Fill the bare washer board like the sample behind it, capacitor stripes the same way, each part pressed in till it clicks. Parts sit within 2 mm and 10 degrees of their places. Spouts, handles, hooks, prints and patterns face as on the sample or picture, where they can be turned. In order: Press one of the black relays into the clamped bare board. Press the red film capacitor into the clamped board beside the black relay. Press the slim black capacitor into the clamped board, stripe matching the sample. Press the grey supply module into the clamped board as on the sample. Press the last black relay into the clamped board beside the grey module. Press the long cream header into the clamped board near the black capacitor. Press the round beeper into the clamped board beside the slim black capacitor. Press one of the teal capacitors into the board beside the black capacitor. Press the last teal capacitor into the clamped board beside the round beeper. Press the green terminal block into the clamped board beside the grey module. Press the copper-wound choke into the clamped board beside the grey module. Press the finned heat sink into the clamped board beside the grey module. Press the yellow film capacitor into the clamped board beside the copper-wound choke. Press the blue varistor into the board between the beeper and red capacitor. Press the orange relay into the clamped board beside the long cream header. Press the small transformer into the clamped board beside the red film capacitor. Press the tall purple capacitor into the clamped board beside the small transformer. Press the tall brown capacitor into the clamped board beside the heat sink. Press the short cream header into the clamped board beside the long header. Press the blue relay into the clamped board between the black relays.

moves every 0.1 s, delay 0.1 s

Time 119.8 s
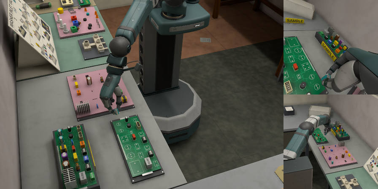C542 R474706452522597486433505426003t515534625i516559625m507545563e513638563

R501524500
R501529500499499501500
R500524500
R500514501500500500500
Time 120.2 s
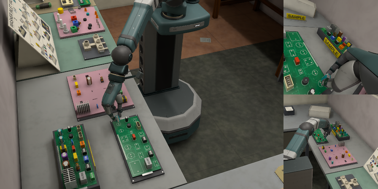C542 R474717452520597484434502425003t515534625i516559625m507545563e513639562

R500507501
R500504500
R500503500
R500502500
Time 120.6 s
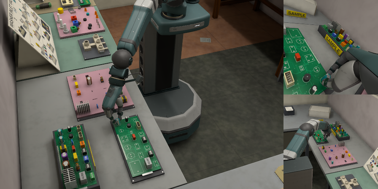C542 R474720452520597484434502425003t515534625i516559625m507545563e512641561

R501501500498500501500
R501501500497500501500
R502501500496500501500
R502501500496500501500
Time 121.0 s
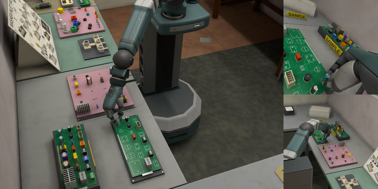C542 R475720452519596480434498425003t515534625i516559625m507545563e513639562

hold
Rt503512496
hold
hold
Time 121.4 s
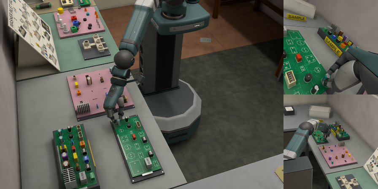C542 R475720452518596479434496425003t515534624i516559625m507545563e513638562

R501505500t502520493i503481493m500500501
R501509500t504529487i506472486
R501513501t504530487i506471486
R501515501
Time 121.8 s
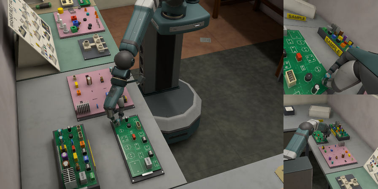C542 R475721452518596478434495425001t516535624i516559625m507545563e513638562

R501516501i506471486m500500499
R501514501t503530487
R500506500
R500498499
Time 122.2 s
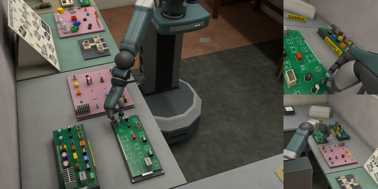C542 R475721452518596478434495425001t516536624i516559625m507545563e513638562

R500497499
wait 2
Rt502516494i503484494
R500500500t500501500i500499500
Rt500498500i500502500
R500499500t500496500i499504500
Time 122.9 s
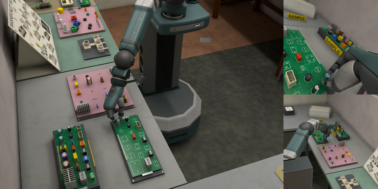C542 R475721452518596479434496425003t516534624i516559626m507545563e513638562

R500491500t500495499i500505499m500500502
R500481502m500497504
R499470510500500501500t500498500i500502500m500499505
R497464521501500501500t500497500i500502500m500498505
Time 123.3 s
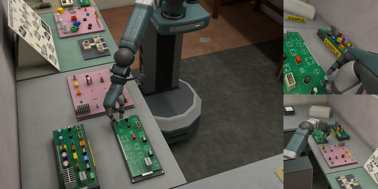C542 R475715453518596479433496425010t515529624i516565625m507543566e514633565

R494472538502501501500m499500507
R491485554503502502500
R489494561503502502500m500501504
R489498563504502502500
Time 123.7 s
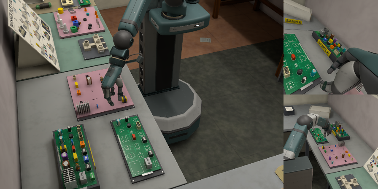C542 R472705467516597480432496426013t515527624i516567625m506543572e515620574

R489501563504502502500
R489503563504503502500
R489504563504504501500
R489504563504504501500
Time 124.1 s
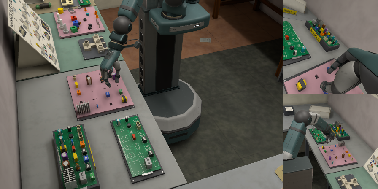C542 R467705498511598484429497429013t515527624i516567625m507543574e517604593

R488504563504504501500
R488504563504505501500
R488504560504505501500
R489504554504505501500
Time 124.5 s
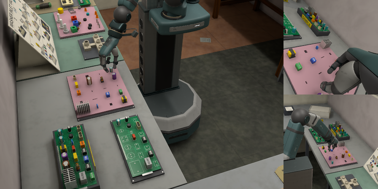C542 R463707521509599487425498434013t515527624i516567625m507543574e519598603

R491503541503504501500
R493502528502503500500
R496501515
R498501506
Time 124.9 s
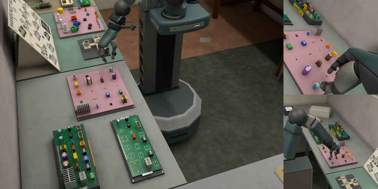C542 R460708540507599491421499439013t515527624i516567625m507543574e521595611

hold
hold
R501506497500499500500
R504514495500498500500
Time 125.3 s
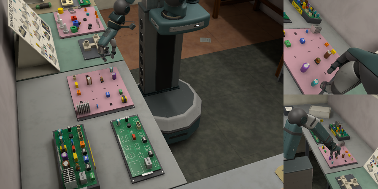C542 R460708540507599491421500439013t515527624i516567625m507543574e521595611

R504522495
R503526497500499500500
R502523498
R501515499t500504500i500497500
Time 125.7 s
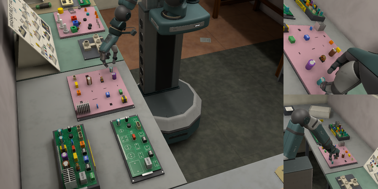C542 R461716539507599492422500437013t515527624i516567625m507543574e517598606

R500508500
R500504500i500497500
Rt500503500i500497500
R500501500i500497500
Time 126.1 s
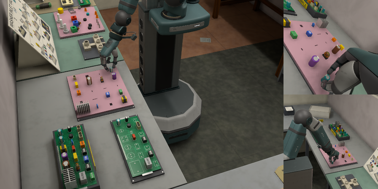C542 R461721538507599491422500437009t516530624i516564625m507543574e515600604

Rt500503500i500497500
R500500500i500496500
Rt499503500i500496500
Rt500501500i500499500
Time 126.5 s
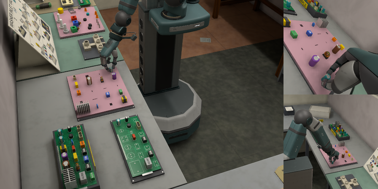C542 R461721538507599492422500437005t516532624i516561625m507543574e514600603

R500498500t501506498i501495498m500500499
R500490500t501510497i501491497m500500497
R500479499t501510497i502490497
R501464492500500499500t501511497i502489497m500500497
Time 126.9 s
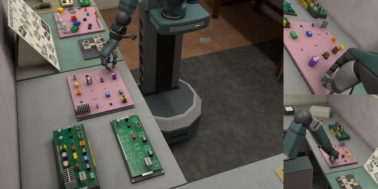C542 R461719538507599492422500437003t516534624i516560625m507544573e515599604

R503457482499499498500m500500497
R506467462498498497500m500500497
R508483444498497496500m500500497
R509494433498497495500
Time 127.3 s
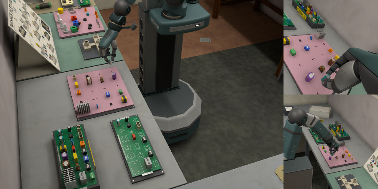C542 R463703527510599490424501436002t515534624i516559625m507544568e520597605

R510498432497498495500m500500497
R511501433497499495500
R511503432497500495500m500500497
R511504431497500495500
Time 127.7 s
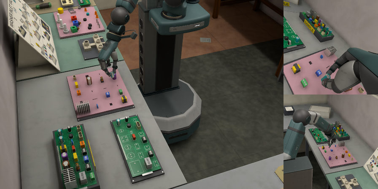C542 R467703498518598488426505434002t515534624i516559625m507544565e516607589

R511504432497501495500
R511504432497502495500m500501499
R510505433497502495500
R509505437497502496500
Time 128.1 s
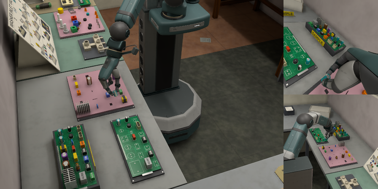C542 R471704472525596485425509434003t515534624i516559625m507544564e514619575

R508504442497502496500
R507503454498502497500
R505503468498501498500
R503502483499501499500
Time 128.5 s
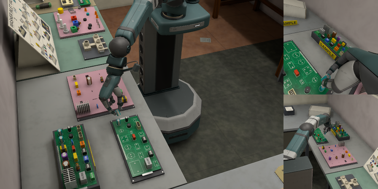C542 R475705447530594482424513436003t515534624i516559625m507545563e512649558

hold
R500500499
R500499500499500500500
R500500500
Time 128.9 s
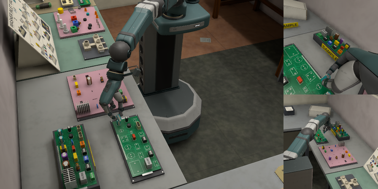C542 R476706444531593482424513436003t515534624i516559625m507545563e512653557

hold
hold
R499505501499503498500
R499513501499507496500
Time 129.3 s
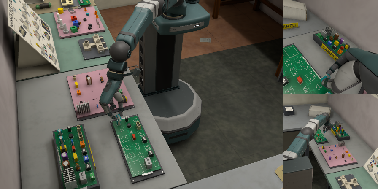C542 R476706444531593481424512436003t515534624i516559625m507545563e512652557

R499523501500507495500
R499531501500504497500t502511497
R499527500500502499500
R499517500
